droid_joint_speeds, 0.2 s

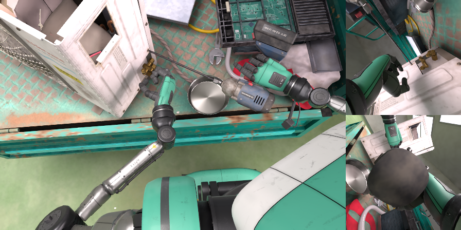R joints 33 55 -61 114 118 4 -100, 480 -42 832, 68 35 -64, 13 81 57, 46, tips 15 4 125, 15 88 126, 6 42 76, -9 37 74, -21 36 72. L joints 1 57 -37 127 -51 -54 11, 479 265 858, 74 65 -14, -66 75 1, 10, tips 17 -29 106, 18 -65 107, 6 -43 74, -10 -40 66, -22 -39 60. Torso joints 236. Camera 112 175 1632, 29 3 -96, -7 -100 -5

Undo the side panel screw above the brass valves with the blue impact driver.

[-0.63, -0.12, 0.65, -0.04, -0.50, -0.29, 0.20, 0.45, 0.000, 0.000, 0.000, 0.000, 0.000, 0.000, 0.000, 0.001, -0.005, -0.005, 0.005, -0.010, -0.001, 0.005, -0.012, 0.00, -0.01, -0.01, 0.01, 0.00, -0.01, -0.02, 0.89, 0.000, 0.000, 0.000, 0.000, 0.000, 0.000, 0.000, 0.000, 0.000, 0.000, 0.000, 0.000, 0.000, 0.000, 0.000, 0.000]
